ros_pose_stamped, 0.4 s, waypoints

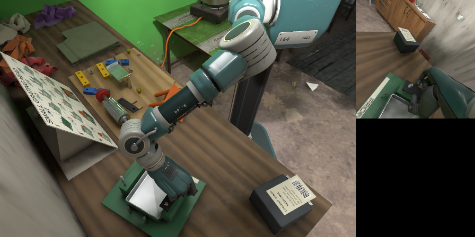R 543 -427 894, -2 -1 -100, 58 81 -1, 13, tips 17 27 107, 17 66 108, 6 45 63, -10 42 56, -22 42 51. Base. Camera 838 -437 1556, -64 4 -77, 8 100 -2
pose: {position: {x: 0.5435, y: -0.4269, z: 0.8939}, orientation: {x: -0.306, y: -0.952, z: 0.005, w: 0.007}}
gripper: {position: 0.0132}
thumb: {thumb_x: 0.0171, thumb_y: 0.0269, thumb_z: 0.1067}
index: {index_x: 0.0174, index_y: 0.0655, index_z: 0.1077}
middle: {middle_x: 0.0064, middle_y: 0.0447, middle_z: 0.0629}
ring: {ring_x: -0.0104, ring_y: 0.0420, ring_z: 0.0560}
little: {little_x: -0.0220, little_y: 0.0419, little_z: 0.0510}
base: {forward: 0.0000, left: 0.0000, turn_left: 0.000}

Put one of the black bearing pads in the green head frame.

pose: {position: {x: 0.5437, y: -0.4271, z: 0.8892}, orientation: {x: -0.306, y: -0.952, z: 0.005, w: 0.007}}
gripper: {position: 0.0000}
thumb: {thumb_x: 0.0171, thumb_y: 0.0316, thumb_z: 0.1044}
index: {index_x: 0.0185, index_y: 0.0594, index_z: 0.1054}
middle: {middle_x: 0.0064, middle_y: 0.0447, middle_z: 0.0628}
ring: {ring_x: -0.0106, ring_y: 0.0422, ring_z: 0.0559}
little: {little_x: -0.0214, little_y: 0.0411, little_z: 0.0517}
